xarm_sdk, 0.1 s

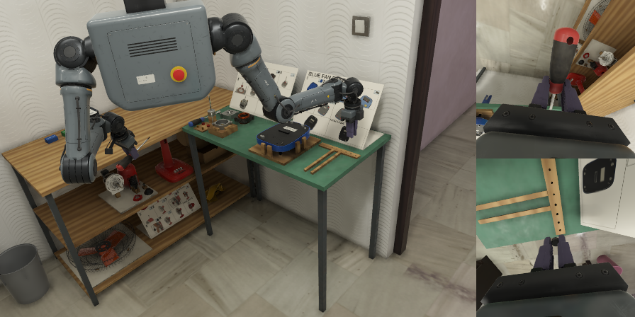R 216 -721 118, 0 -1 -100, 58 -81 1, 14. L 312 221 143, 37 -11 -92, 67 72 18, 27. Base. Camera -1214 -107 933, 86 -7 -51, -14 -98 -11
right.set_servo_cartesian([216.5, -720.7, 118.3, 179.2, 0.3, 35.5])
right.set_gripper_position(130)
left.set_servo_cartesian([312.1, 220.8, 143.1, 168.7, 19.8, 133.1])
left.set_gripper_position(242)
base.move(0.0, 0.0, 0.0)

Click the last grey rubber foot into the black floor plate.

right.set_servo_cartesian([232.4, -669.5, 126.4, 179.7, 0.1, 35.5])
right.set_gripper_position(0)
left.set_servo_cartesian([312.1, 222.4, 143.7, 168.6, 19.8, 133.1])
left.set_gripper_position(0)
base.move(-0.1, 0.0, 0.0)
